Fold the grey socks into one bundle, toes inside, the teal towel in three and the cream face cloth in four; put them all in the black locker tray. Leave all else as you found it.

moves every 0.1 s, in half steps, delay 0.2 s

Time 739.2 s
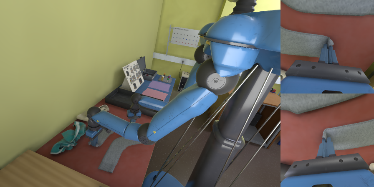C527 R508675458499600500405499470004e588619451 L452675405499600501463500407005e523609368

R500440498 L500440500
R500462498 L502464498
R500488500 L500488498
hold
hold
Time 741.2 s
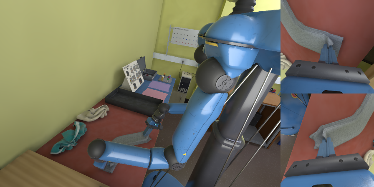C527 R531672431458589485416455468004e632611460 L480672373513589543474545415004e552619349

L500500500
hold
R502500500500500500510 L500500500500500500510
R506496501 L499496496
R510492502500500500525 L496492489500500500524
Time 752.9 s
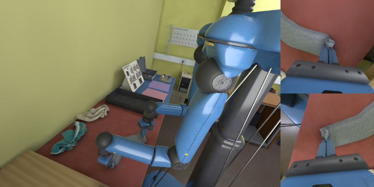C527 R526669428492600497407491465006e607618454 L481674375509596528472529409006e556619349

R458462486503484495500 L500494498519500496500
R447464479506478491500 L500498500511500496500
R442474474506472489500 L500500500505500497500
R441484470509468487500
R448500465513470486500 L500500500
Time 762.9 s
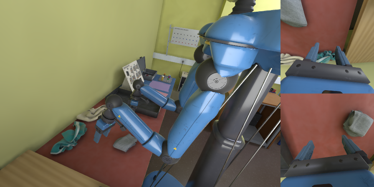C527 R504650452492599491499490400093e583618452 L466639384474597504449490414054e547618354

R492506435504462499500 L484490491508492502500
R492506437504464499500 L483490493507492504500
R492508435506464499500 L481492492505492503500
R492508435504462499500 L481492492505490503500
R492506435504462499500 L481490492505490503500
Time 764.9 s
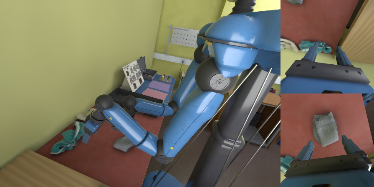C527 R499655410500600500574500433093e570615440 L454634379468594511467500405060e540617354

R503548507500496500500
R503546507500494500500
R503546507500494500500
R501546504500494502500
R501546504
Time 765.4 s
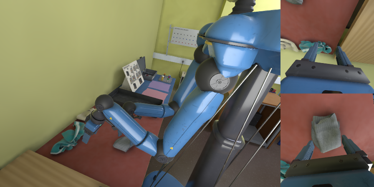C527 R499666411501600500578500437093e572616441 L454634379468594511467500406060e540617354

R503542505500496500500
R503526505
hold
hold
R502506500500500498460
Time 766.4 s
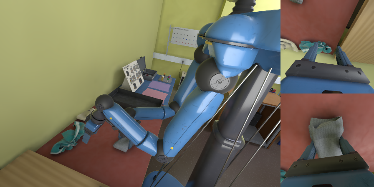C527 R499675412499600500580501440066e574616442 L454634379468594511467500406060e540617354

R504506501498500498490
R504506501501500496490
R502506500501500496490
R502506498498500498490
R504506499498500498490
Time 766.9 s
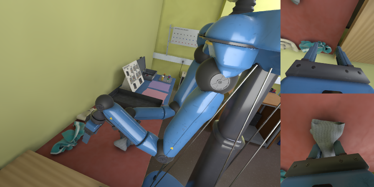C527 R499675413499600500580501440039e574616442 L454634379468594511467500406060e540617354

R504506499500500498490
R502506500500500498490
R502506500498500498490
R502506500498500498490
R504506501500500498490
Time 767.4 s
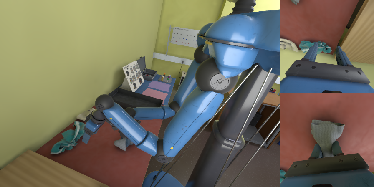C527 R499675412499600500580501440029e574616442 L454634379468594511467500406060e540617354

R504506501500500498490
R504506499500500498490
R504506499498500498490
R504506501498500498490
hold
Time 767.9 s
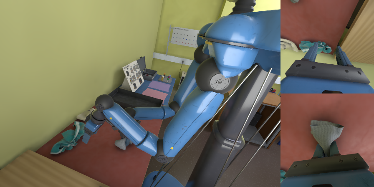C527 R499675412499600501580501440019e573616442 L454634379468594511467500405060e540617354

hold
hold
R502464500
R503422505500502500500
R498412520502506502500
R496428540502510502500
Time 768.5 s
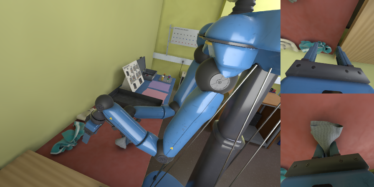C527 R499672412500600500580500440019e574616442 L454634379468594511467500405060e540617354

R493448566502516502500
R491464586501522504500
R487474597501526506500
R486478599503526507500
R488478600505526507500
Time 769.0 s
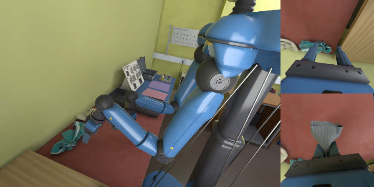C527 R497654429496600500571503429019e575616445 L454634379468594511467500406060e540617354

R488478600502528509500
R488478600502528509500
R488478600503526507500
R486478601503526507500
R486480601503526507500 L498500502
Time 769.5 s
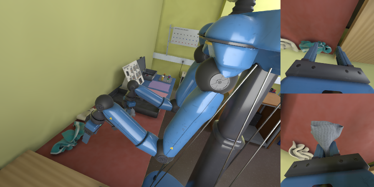C527 R494649454490599503553508415018e575617451 L454634379468594511467500406060e540617354

R486482599503526507500 L495500503500506500500
R486486599503526507500 L493502507498512502497
R486492599503524507500 L490502510496518501500
R486496599503524507500 L485502515496524499500
R485500597503524507500 L480504518494530499495
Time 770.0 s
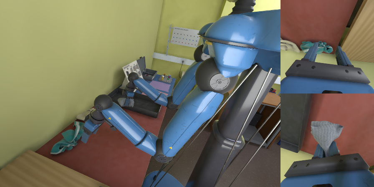C527 R491644481486599507530512405018e571615457 L453634380468594512463499407060e540617354

R485504597501524506500 L478506518492532498495
R484504599501522506500 L478506520494534499500
R484504599501522506500 L477506522494536499497
R485504597503522507500 L477504522492536500500
R487506597503522507500 L478504520492536500500
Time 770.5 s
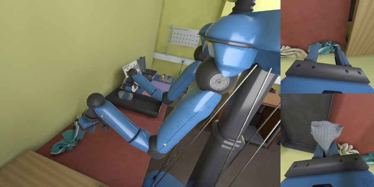C527 R486645512482598512507513401018e564612467 L447636385474595515436495424049e533614356

R486506599501522506500 L478506520494536499500
R484504599501522506500 L478504520494534499495
R482504598503522507500 L477504522494534499500
R485504597503522507500 L477506522492536498500
R486506593501522506500 L480506520492534500500
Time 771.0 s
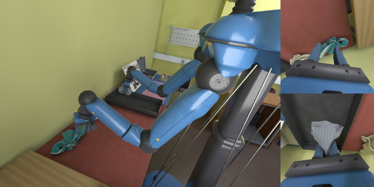C527 R483646536480597516488514402017e557605479 L441637390479596517416491447044e524611359

R487512587501520506500 L480504517494532501496
R490528569501516506500 L485502513496524499500
R492546549501512504500 L490500510498516500500
R497560528 L495500505498510500500
R499568514502502502500
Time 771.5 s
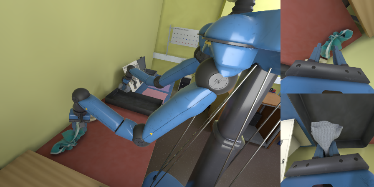C527 R479650561478595520469513406017e550594493 L435639396485598516404490476040e516606363

R502566509503502505500
R502558509505500505500
R504550509507500505500
R504538511507500507500
R503522507
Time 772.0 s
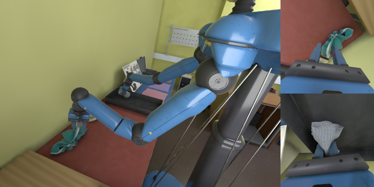C527 R479668566476594523466514407017e547589499 L435639396486598516403490480040e515606363

hold
hold
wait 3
R500502498500502500510 L500500500
hold
R500502498500500500522
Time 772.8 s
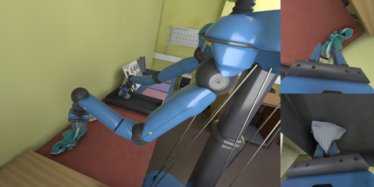C527 R480673568473593526466516407017e547588500 L435639396486598516403490480040e515606363

hold
hold
R501504496
hold
hold
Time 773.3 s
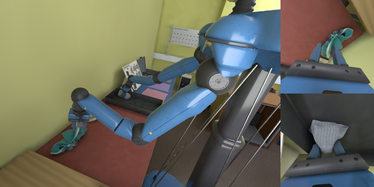C527 R480672568473593526465516408039e547588500 L435639396486598516403490480040e515606363

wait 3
R500504498
R500502498500500498516
R503496496
R503486495500500500523
R505464493
R512442490
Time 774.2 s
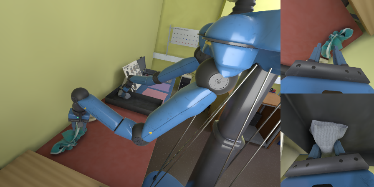C527 R480672568473593526465516408044e548589499 L435639396486598516403490480040e515606363

R516426483500498500500 L500502500500502500500
R518420473500494500500 L496506499500508500500
R514430460498488502500 L490512498498516500500
R510446449495484503496 L486520497496522499497
R504458438495480505500 L482528498496528499500
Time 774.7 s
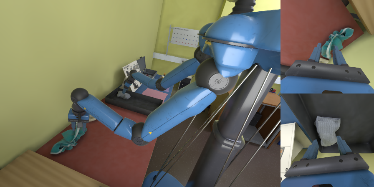C527 R483656564472593526467516407062e555599491 L434640396487598516402490483040e515606363

R504466429495476507494 L480532498496532499500
R504470427495474507500 L480534496496534499500
R503472425495474507500 L480532496496534499500
R501474421495474507500 L482526498496530497500
R500476416492472509500 L486522499498524500497
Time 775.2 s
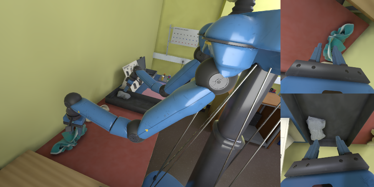C527 R485644547463592516485511402056e563607482 L429648396493599515401491510037e509602364

R497480414492472511500 L490516500498518500500
R494484407491472513497 L494510499498512500500
R493488403491472516497 L496504499
R491490400491472516500
R490490398491470516500 L500500500500500500500
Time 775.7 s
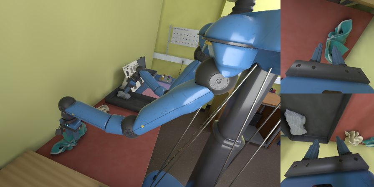C527 R485639526454589502507506400056e569612473 L426653396497599514405493531034e504598365

R492490398490470518500
R492490398490472518500
R491492400491472516500
R489492400491470516500
R490492406491472516500
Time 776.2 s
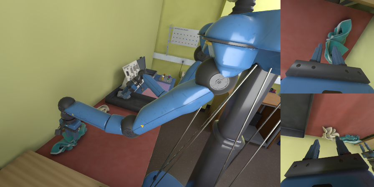C527 R483636498443580481533501405053e577616464 L425654395497599514405493532034e504598365

R495494442494484511500
hold
R500498498
hold
L502502500
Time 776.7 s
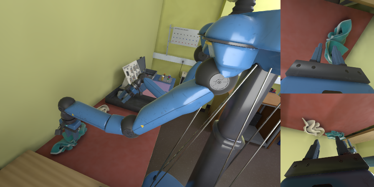C527 R481634477439571464551500414053e581618459 L426654395497599514405493532034e504598365

L502520502
L499540504
L499548506
L498546508
L499528506
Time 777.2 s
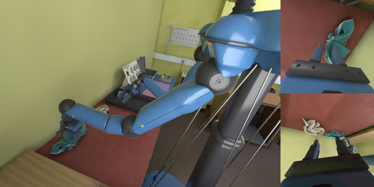C527 R481634477439571464551500414053e581618459 L426658396497599514405493532034e504598365

hold
hold
L500498498500500500466
hold
L500500500
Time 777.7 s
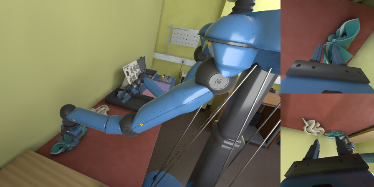C527 R481634477439571464551500414053e581618459 L425665397497599514405493532034e503597366

hold
hold
hold
hold
hold
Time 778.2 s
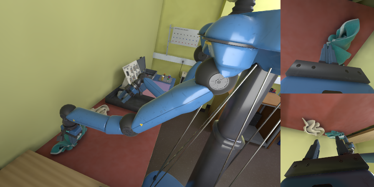C527 R481634477439571464551500414053e581618459 L425665397497599514405493532003e503597366

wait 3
L505466507513508505500
L510432512527516507500
R500496498500498500500 L514418513529520506500
R498492498498496502500 L513416515529520506500
R493484495495492503500 L513414517529520508500
R490478490491488504500 L513412519527518505500
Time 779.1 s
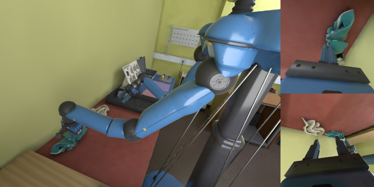C527 R481634477439571463552500415053e581618459 L427653399495596529409484539003e507601362

R488468487489482506500 L512406521527518505500
R485460485486478509500 L514402521526516505500
R483454480484478511500 L517398520524516505500
R482452480484476509497 L516398522524516505500
R482452480484476509497 L516398522524516505500
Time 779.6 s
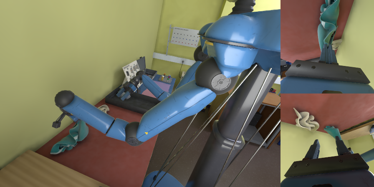C527 R478628475441565451561496421053e575616463 L430631404496586551417468547003e508602359

R482454480484476511500 L514398521524516505500
R481454482484476511500 L514398521524516505500
R481452482484474511500 L516400522524514505500
R482452480484474511500 L516398522525514507500
R482452480484476509500 L517398520525516507500
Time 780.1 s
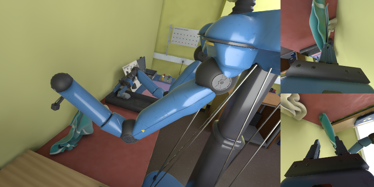C527 R473614469451549428580492440050e565612470 L435600410501572570427453550003e502598358

R482454480484476509500 L515398519524516505500
R482454480484476511497 L514398521524516505500
R482452480484476511500 L516400522524516505500
R482452480484476511500 L516400522524514505500
R482454480484476509500 L516398522523514507500
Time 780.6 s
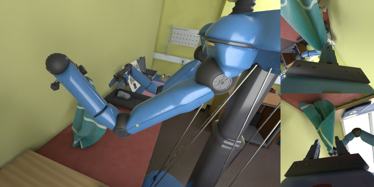C527 R467601463466532411592493462050e553605476 L439572416508555583437438547003e495591358

R482454480484476509500 L516398522523514507500
R482452480484476511500 L516398522526516505500
R483456480486478509500 L515404519524514505500
R490474490493488507500 L508442510514508503500
R496490497498496502500 L504480503
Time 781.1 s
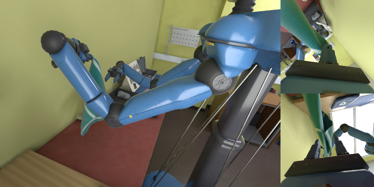C527 R462588458486514402599498486047e540595479 L443544422518536591447425540003e487581360

hold
hold
hold
hold
hold
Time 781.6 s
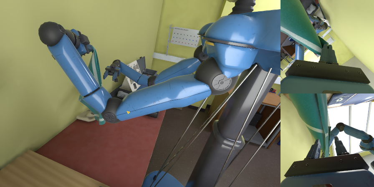C527 R461584456492511401600500492047e536591480 L444536423521531593450422538003e485577361

hold
hold
hold
hold
hold
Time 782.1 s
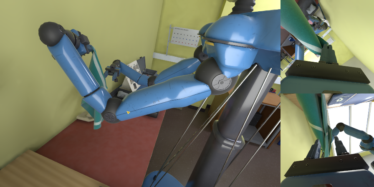C527 R461584456491511401600500491047e536591480 L444536423521531593450422538003e485577361

hold
hold
hold
hold
hold
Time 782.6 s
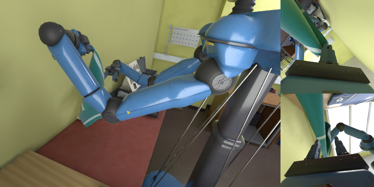C527 R461584456491511401600500491047e536591480 L444536423521531593450422538003e485577361

hold
hold
hold
hold
hold
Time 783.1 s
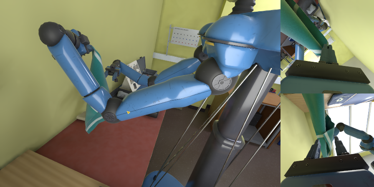C527 R461584456491511401600500491047e536591480 L444536423521531593450422538003e485577361

hold
hold
hold
hold
hold
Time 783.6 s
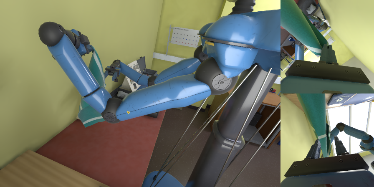C527 R461584456491511401600500491047e536591480 L444536423521531593450422538003e485577361

hold
hold
hold
hold
hold
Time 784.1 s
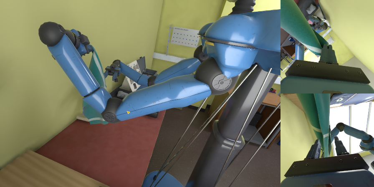C527 R461584456491511401600500491047e536591480 L444536423521531593450422538003e485577361

hold
hold
hold
hold
hold
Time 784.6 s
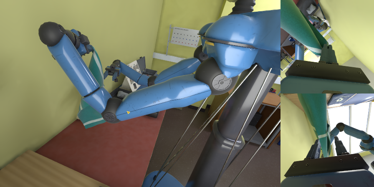C527 R461584456491511401600500491047e536591480 L444536423521531593450422538003e485577361

hold
hold
hold
hold
hold
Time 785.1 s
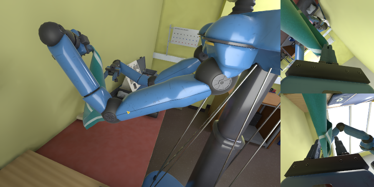C527 R461584456491511401600500491047e536591480 L444536423521531593450422538003e485577361

hold
hold
hold
hold
hold
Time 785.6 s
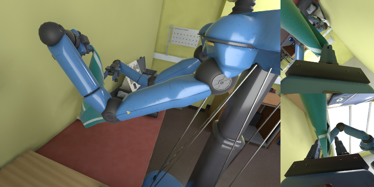C527 R461584456491511401600500491047e536591480 L444536423521531593450422538003e485577361

hold
hold
hold
hold
hold
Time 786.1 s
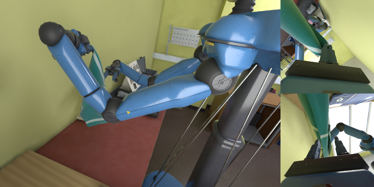C527 R461584456491511401600500491047e536591480 L444536423521531593450422538003e485577361

hold
hold
hold
hold
hold
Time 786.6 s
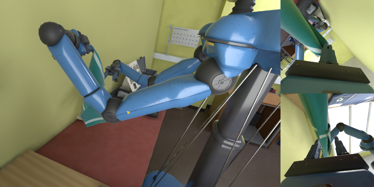C527 R461584456491511401600500491047e536591480 L444536423521531593450422538003e485577361

hold
hold
hold
hold
hold
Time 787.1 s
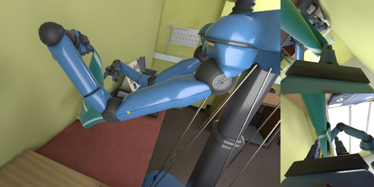C527 R461584456491511401600500491047e536591480 L444536423521531593450422538003e485577361

hold
hold
hold
hold
hold
